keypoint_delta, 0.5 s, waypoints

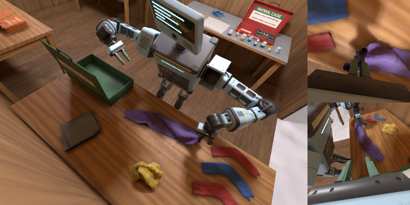R -112 631 769, 67 57 -47, -58 0 -82, 40. L 395 843 358, 1 100 0, -92 1 39, 7. Base. Camera 941, 9 81 58, 99 -11 0

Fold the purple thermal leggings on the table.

L540552488504501499496501502 B500500500
